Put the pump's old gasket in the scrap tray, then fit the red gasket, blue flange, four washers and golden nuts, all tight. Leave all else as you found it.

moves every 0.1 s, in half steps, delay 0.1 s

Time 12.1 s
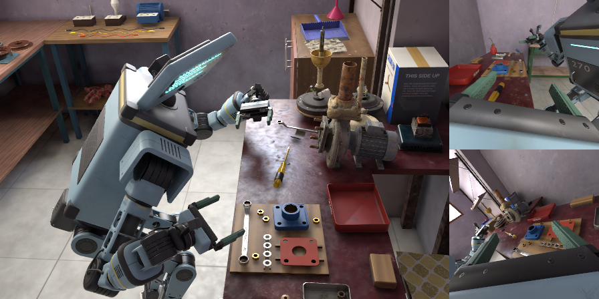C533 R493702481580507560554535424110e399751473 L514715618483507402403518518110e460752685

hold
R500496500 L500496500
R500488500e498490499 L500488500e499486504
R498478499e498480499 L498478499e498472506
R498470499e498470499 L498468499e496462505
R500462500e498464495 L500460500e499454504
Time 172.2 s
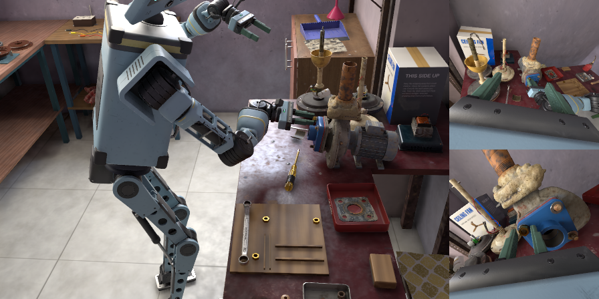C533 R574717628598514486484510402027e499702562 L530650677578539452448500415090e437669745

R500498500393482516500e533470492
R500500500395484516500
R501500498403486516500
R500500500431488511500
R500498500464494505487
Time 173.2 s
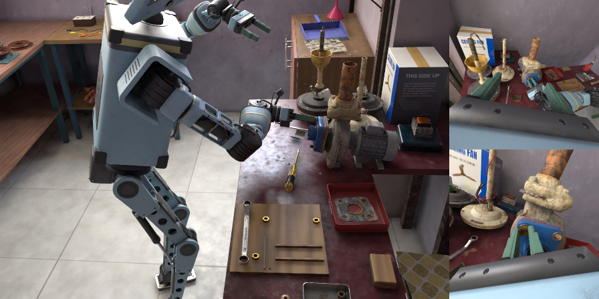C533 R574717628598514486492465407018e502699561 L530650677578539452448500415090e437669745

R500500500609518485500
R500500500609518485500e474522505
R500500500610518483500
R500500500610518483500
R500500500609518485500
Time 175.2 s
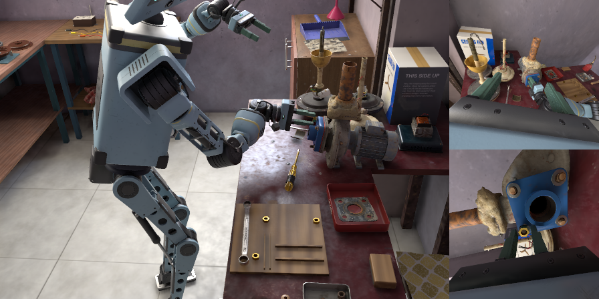C533 R574717628598515486481591464027e489708565 L530650677578539452448500415090e437669745

R500500500390484517500
R500500500393482516500
R501500498393482516500
R501500498390482517500
R500500500390482517500
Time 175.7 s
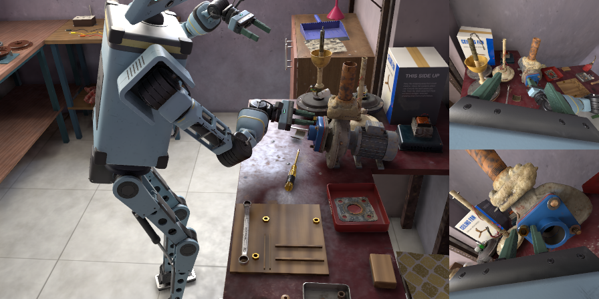C533 R574717627598515486483523404027e498703562 L530650677578539452448500415090e437669745

R500500500391482515500e533470494
R500500500391484515500
R501498498395484514500
R500500500406484514500
R500498500442490509500
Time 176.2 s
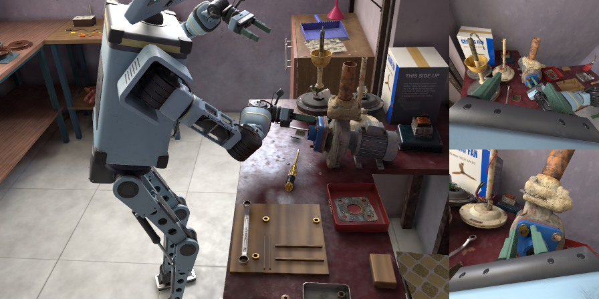C533 R574717627598514487500432427027e506696560 L530650677578539452448500415090e437669745

R500500500
hold
R500500500500500500487
hold
hold
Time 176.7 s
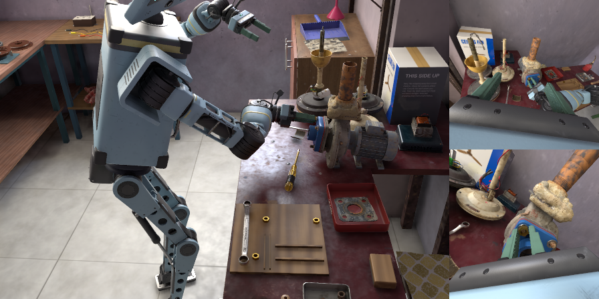C533 R574717627598515487502426433018e506695560 L530650677578539452448500415090e437669745

hold
hold
R501498498501502498495
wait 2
R501498498520504497500
R501498498543508494500
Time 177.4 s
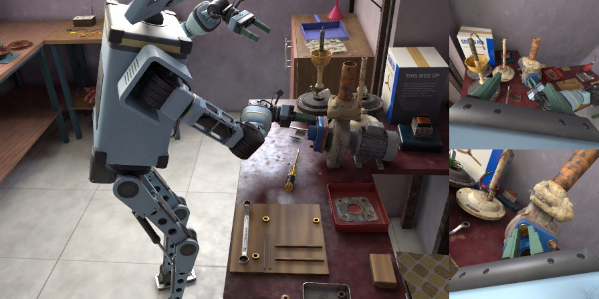C533 R574717627598515487502427432018e506696560 L530650677578539452448500415090e437669745

R500500500574512488500
R500500500597516484500
R500500500607518484500
R501500498609518485500e476522506
R501500498609518485500
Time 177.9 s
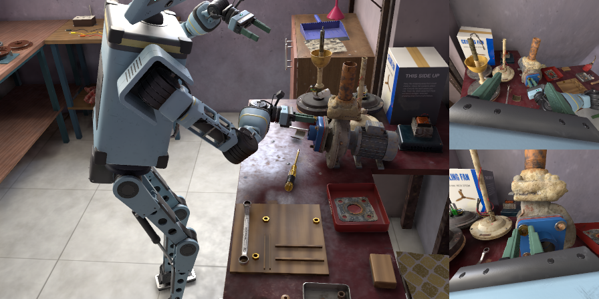C533 R574717628598515486487498401018e499702561 L530650677578539452448500415090e437669745

R501500498607518484500
R501500498609518485500
R501500498609518485500
R501500498609520485500
R501500498609520485500
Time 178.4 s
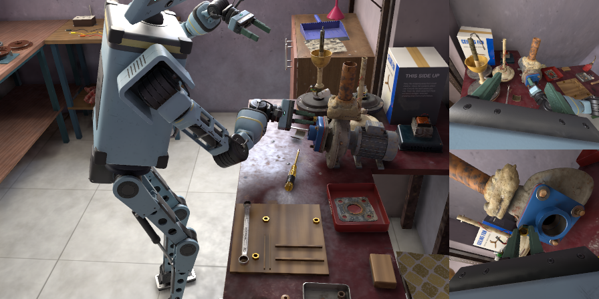C533 R574717628598515487480584450018e491708564 L530650677578539452448500415090e437669745

R501500498609518485500e476514512
R501500498607518484500
R501500498605518486500
R501500498598516487500
R501500498568512491500
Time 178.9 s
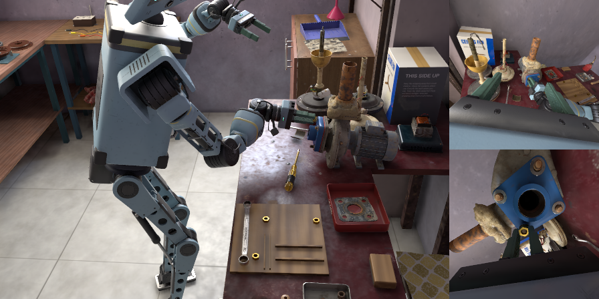C533 R575716628598515487493588546018e483711568 L530650677578539452448500415090e437669745

R501500498534506496510
R501500498493500502509
R500502500461494506500
R499500502427488510500e522490487
R499500502402484515500
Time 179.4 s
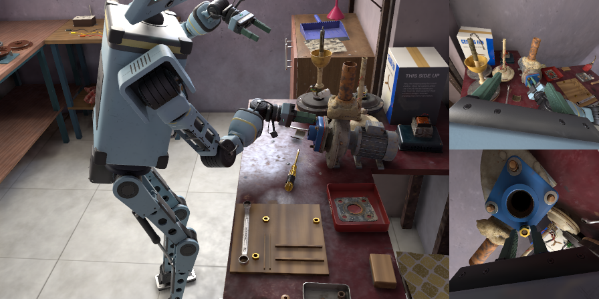C533 R575717628598515486493587549027e485711567 L530650677578539452448500415090e437669745

R500500500393484516500
R500502500393484516500
R500502500392482517500
R500500500390482517500e534482485
R500500500390482517500
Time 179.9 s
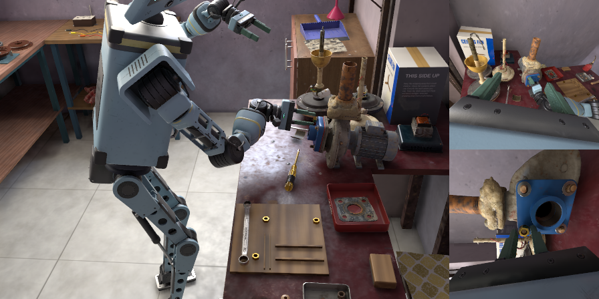C533 R575717628598515486480580443027e492707564 L530650677578539452448500415090e437669745

R500500500391482515500
R500500500391482515500
R500500500391484515500
R501500498390484517500e533472492
R500500500392482517500
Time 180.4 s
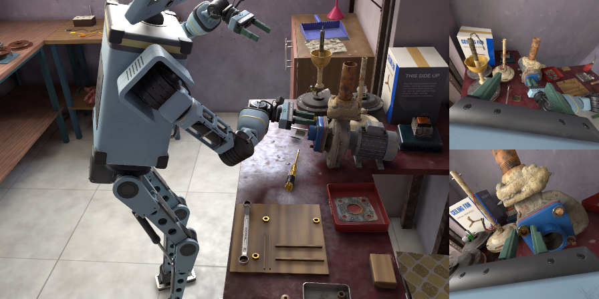C533 R575717628598514486486499401027e500701561 L530650677578539452448500415090e437669745

R500498500397484515500
R501500498402484513500
R500500500429488511500
R500498500463494507487
R500498500504502500500
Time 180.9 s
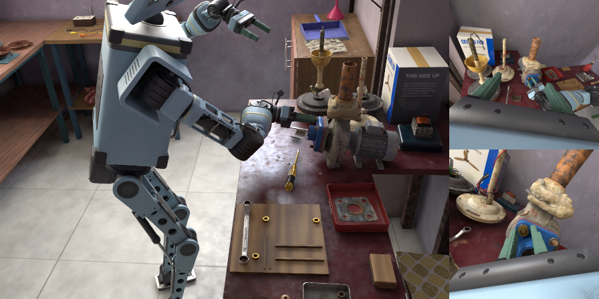C533 R575717627598514487502427432027e506695560 L530650677578539452448500415090e437669745

R500500500539506494500
R501500498573512490500
R500500500598516487500
R500500500607518484495
R500500500610518483500e474522507
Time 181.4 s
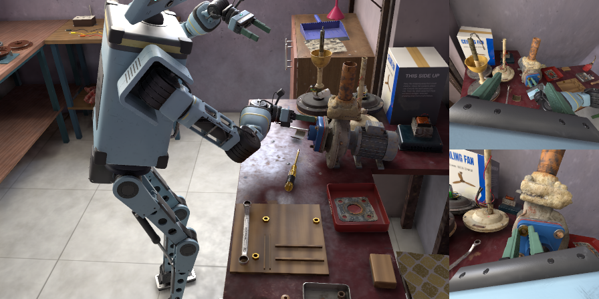C533 R575717628598515487489485402018e500701561 L530650677578539452448500415090e437669745

R501500498610518483500
R501500498609518485500
R500500500609518485500
R500500500609518485500
R500500500609518485500
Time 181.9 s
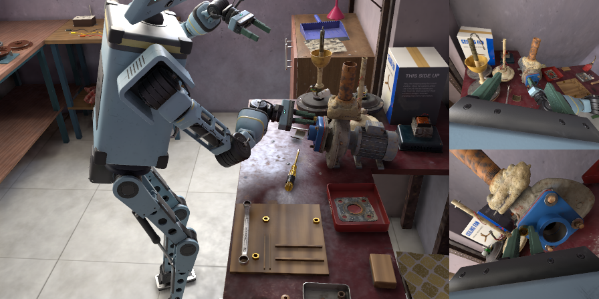C533 R575717628598515487480577439018e492707564 L530650677578539452448500415090e437669745

R501500498609518485500
R501500498609518485500e476512512
R501500498609518485500
R501500498605518486500
R501500498596516486500
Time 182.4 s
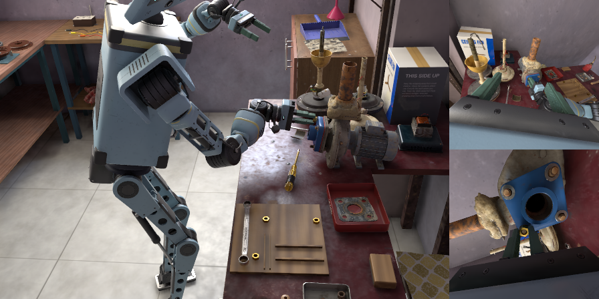C533 R575717628598515487489596527018e485711567 L530650677578539452448500415090e437669745

R501500498570512491500
R501500498536506495510
R501500498488498502509
R500500500448492507500
R499500502418488513500e526490489
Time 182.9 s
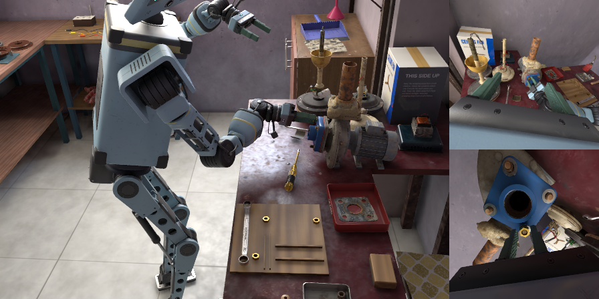C533 R575716627598515487495583555027e483711568 L530650677578539452448500415090e437669745

R499500502399484516500
R500502500393482516500
R500500500393482516500
R500500500391484515500
R500500500391484515500e532480489
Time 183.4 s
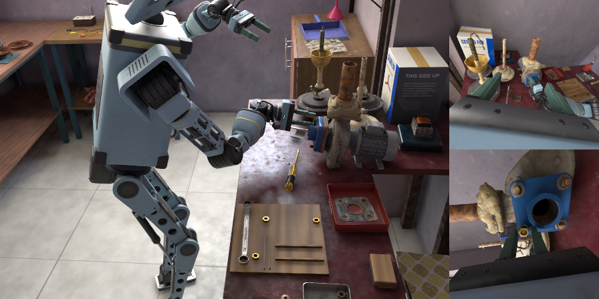C533 R575717628598515486481591464027e491708564 L530650677578539452448500415090e437669745

R500502500390482517500
R501500498390482517500
R500500500390484517500
R500500500393484516500
R501500498393482516500e533472492
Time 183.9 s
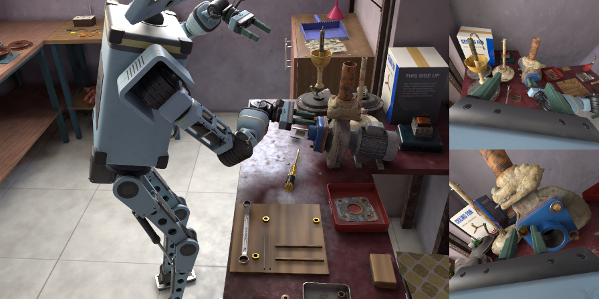C533 R575717628598514486485503401027e499702562 L530650677578539452448500415090e437669745

R501500498390482517500
R500498500395484516500
R500500500406486514500
R500498500443490508500
R500500500480496503500
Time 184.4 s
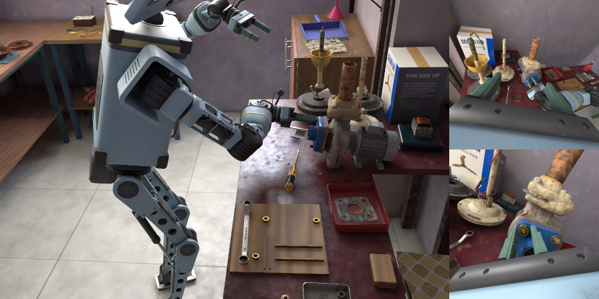C533 R575717627598514486501428430027e506696560 L530650677578539452448500415090e437669745

hold
R500500500500500500487
hold
R500500500
hold
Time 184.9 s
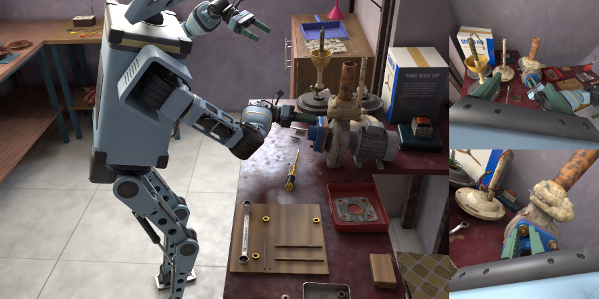C533 R575717627598514487502426433018e506696560 L530650677578539452448500415090e437669745

hold
R500498500500500500495
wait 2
R500498500520504497500
R500498500545508494500
R500498500574512488500
R500498500597516484500
